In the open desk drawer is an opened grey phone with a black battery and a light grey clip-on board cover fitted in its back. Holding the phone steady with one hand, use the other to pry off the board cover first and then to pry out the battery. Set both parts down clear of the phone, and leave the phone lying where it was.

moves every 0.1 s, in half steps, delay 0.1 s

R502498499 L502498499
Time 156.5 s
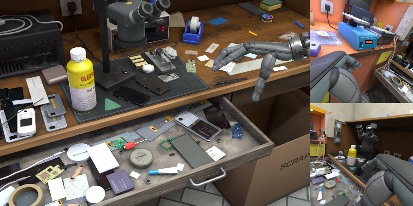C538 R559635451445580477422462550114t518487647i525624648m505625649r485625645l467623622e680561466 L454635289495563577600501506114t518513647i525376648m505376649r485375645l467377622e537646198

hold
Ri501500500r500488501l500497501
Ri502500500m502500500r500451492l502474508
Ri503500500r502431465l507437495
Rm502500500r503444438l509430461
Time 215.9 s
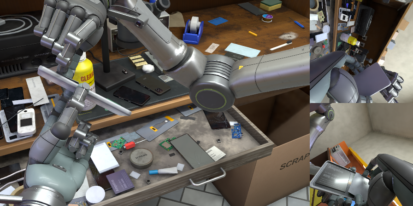C538 R466576362463564432516432428032t518522632i518590633m508552579r488549570l474549564e538614417 L471583359540438567531440426067t518486648i528401649m507401649r488449567l474450561e519650267

hold
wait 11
R507492502
R510488510
R518478521
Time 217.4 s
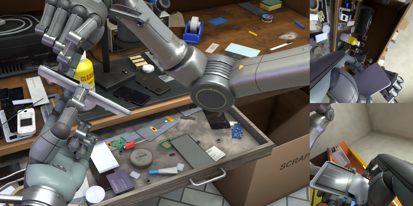C538 R466576362463564432516432428032t518522632i518590633m508552579r488549570l474549564e538614417 L471583359540438567531440426067t518486648i528401649m507401649r488449567l474450561e519650267

R528474537500502500500
R544482555502508496500
R562500569501512492500
R574526579503518488500
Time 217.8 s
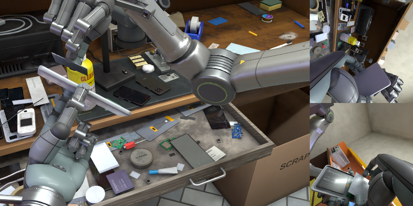C538 R469573367463564433514432428032t518522632i518590633m508552579r488549570l474549564e540613422 L471583359540438567530440426067t518486648i528401649m507401649r488449567l474450561e519650267

R583548580504520485500
R584562579504522482500
R586570578504524482500
R585572576506524481500
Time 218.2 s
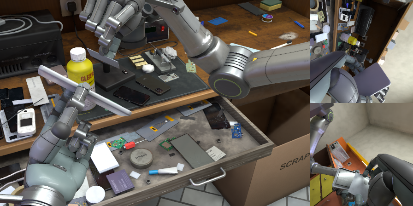C538 R481579381461568438501433425032t518522632i518590633m508552579r488549570l474549564e555619436 L471583359540438567531440426067t518486648i528401649m507401649r488449567l474450561e519650267

R586574578506524481500
R586574578506524481500
R586574578506524481500
R585574576507524480500
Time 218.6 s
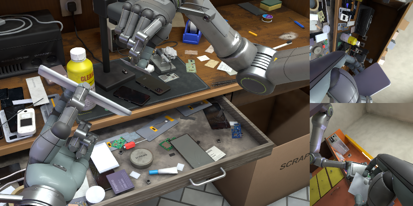C538 R494591394460574446484436425032t518522632i518590633m508552579r488549570l474549564e577624448 L471583360540438567531440426067t518486648i528401649m507401649r488449567l474450561e519650267

R585574576507524480500
R584574575508524481500
R584574575508524481500
R585574576508522481500
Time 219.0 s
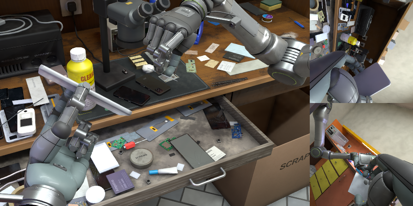C538 R507604407461580454467441426032t518522632i518590633m508552579r488549570l474549564e601624459 L471583360540438567531440426067t518486648i528401649m507401649r488449567l474450561e518650267

R585574576508522481500
R585574576510522480500
R584574575510522480500
R582572576510522480500
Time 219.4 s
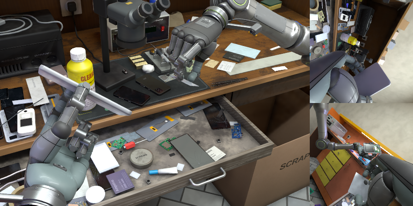C538 R522618422465586464451450429032t518522632i518590633m508552579r488549570l474549564e631615467 L471583360540438567531440426067t518486648i528401649m507401649r488449567l474450561e518650267

R583572577510522480500
R583574577510524480500
R582574579510522480500
R568570581510522480500
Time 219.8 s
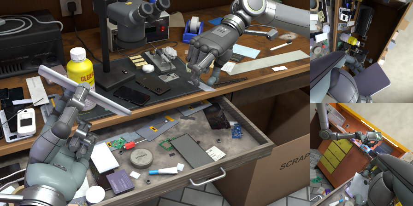C538 R534628433470591471439458433032t518522632i518590633m508552579r488549570l474549564e646607469 L471583360540438567531440426067t518486648i528401649m507401649r488449567l474450561e518650267

R552564589513522480500
R526556598513522480500
R503548608513522480500
R482542616513520480500
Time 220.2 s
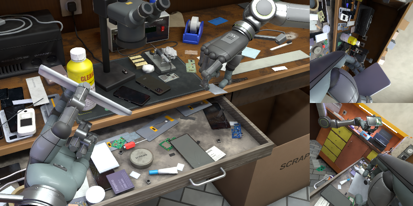C538 R543641450477595481426470440032t518522632i518590633m508552579r488549570l474549564e655600469 L471583360540438567531440426067t518486648i528401649m507401649r488449567l474450561e518650267

R467540620514520479500
R460536623514520479500
R457536622514520479500 Lt505456489
R457536622514520479500
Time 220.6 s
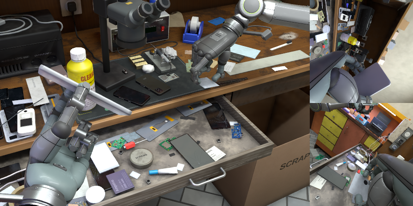C538 R540647467485598488418481446032t518522632i518590633m508552579r488549570l474549564e648604470 L471583360540438567531440426067t518486648i528401649m507401649r488449567l474450561e518650267

R459538618516520481500
R461546607514518482500
R466556591514514485500
R477562562510510490500
